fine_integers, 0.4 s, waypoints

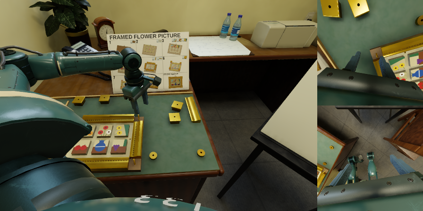R 373 -185 1047, 0 0 -100, 0 -100 0, 110. L 419 387 838, 4 -9 -99, -99 -13 -3, 54. Base. Head 37 43. Camera 95 50 1273, 58 44 -68, 61 -80 0
37318,-18464,104745,31411,2,7,11000,41924,38660,83818,23271,-20470,1443,5445,0,0,0,6503,7502

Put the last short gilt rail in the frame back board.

37318,-18472,104699,31417,6,-11,11000,50696,30559,83641,17723,-25667,908,5445,-1,-1,0,6477,7503
